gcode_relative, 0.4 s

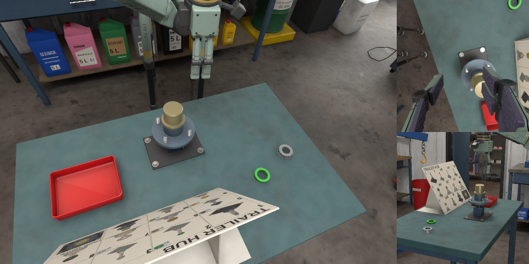R 649 5 281, 0 0 -100, 100 -1 0, 59. Base. Camera 1107 -88 642, -57 14 -81, 15 99 7

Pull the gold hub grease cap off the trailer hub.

G91 G1 X33.9 Y-45.6 Z-18.5 A0.1 B0.2 C-35.4 S59.4
